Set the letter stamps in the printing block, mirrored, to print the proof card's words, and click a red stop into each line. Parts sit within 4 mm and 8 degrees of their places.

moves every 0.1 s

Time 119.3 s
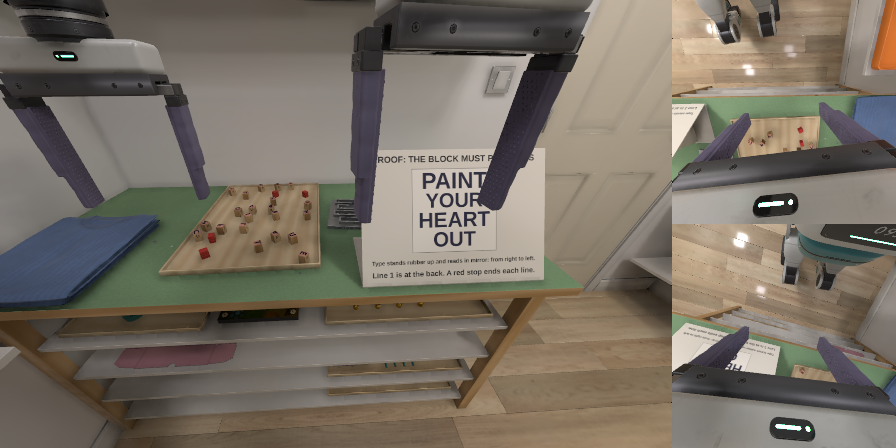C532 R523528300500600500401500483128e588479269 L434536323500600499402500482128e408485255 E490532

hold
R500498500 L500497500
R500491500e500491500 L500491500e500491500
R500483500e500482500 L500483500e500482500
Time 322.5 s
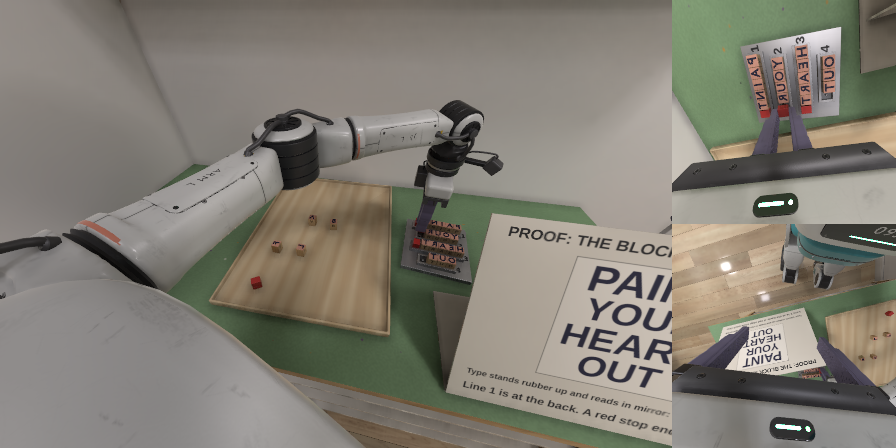C542 R567524264500600500418500557128e592475196 L555603359503599510469511405019e481537328 E534543

L502509498505500498500
L501506499
L500504500
L499503500
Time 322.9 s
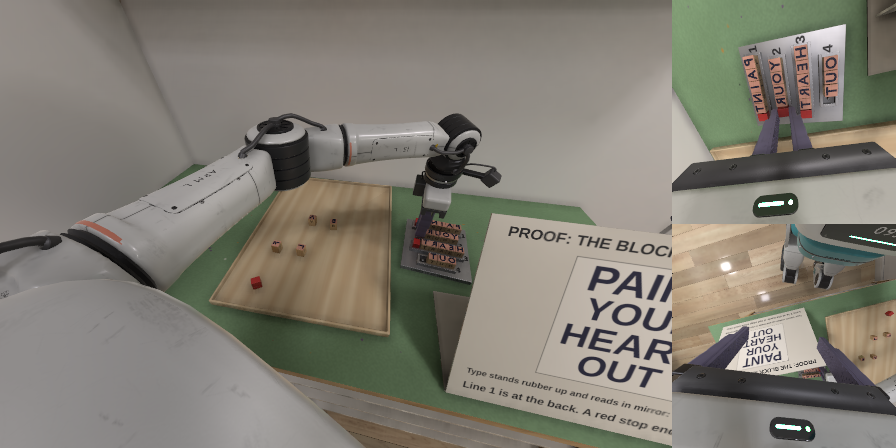C542 R567524264500600500418500557128e592475196 L555606358505599515470515406019e479538329 E534543

L499501499
L498501499499500501500
L499501500493500503500
L499502501487500505500
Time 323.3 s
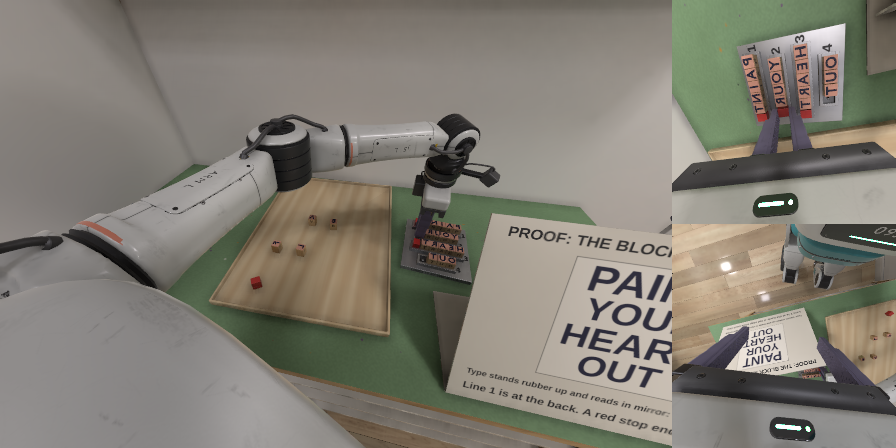C542 R567524264500600500418500557128e592475196 L555607358504599510469511405019e481539328 E534543

L499503501489500504500
L499505500495500502500
L499507500
L499509500
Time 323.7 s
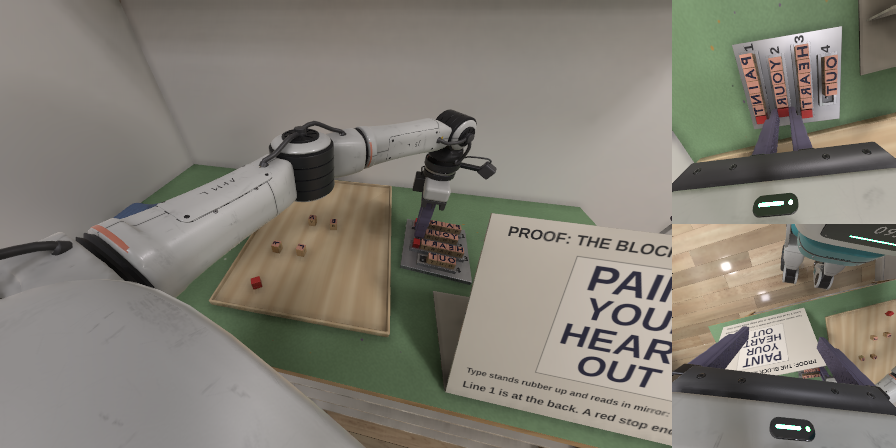C542 R567524264500600500418500557128e592475196 L555608358501600500469500405019e488540324 E534543

L499509500
L499509500
L499510500
hold
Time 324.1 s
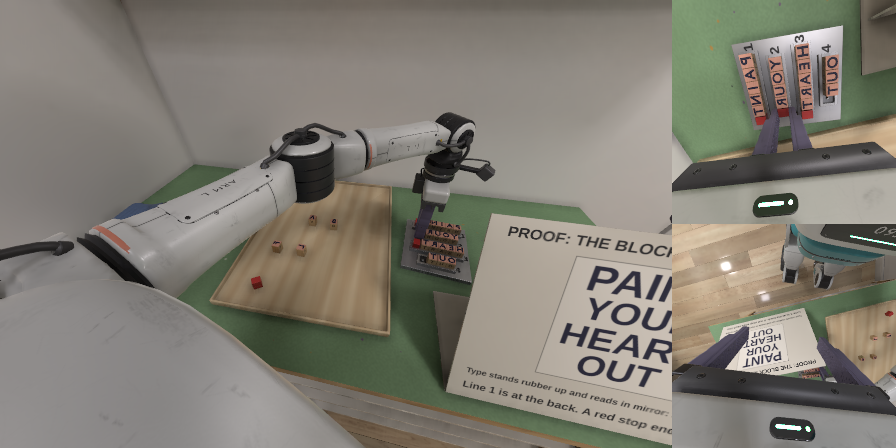C542 R567524264500600500418500557128e592475196 L556609359501600500469500405019e488540324 E534543

L499507500
L499505500
L499502500
L499500500
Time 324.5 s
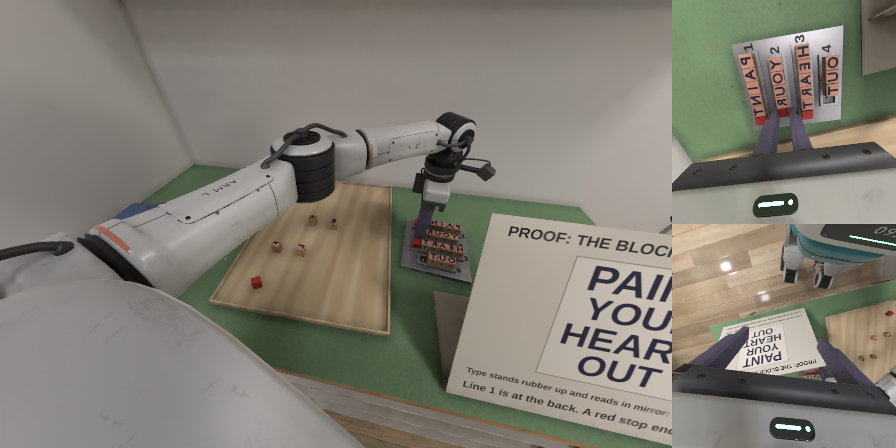C542 R567524264500600500418500557128e592475196 L555609358501600500469500405019e488540324 E534543

L499499500
hold
hold
L499499500500500501512
hold
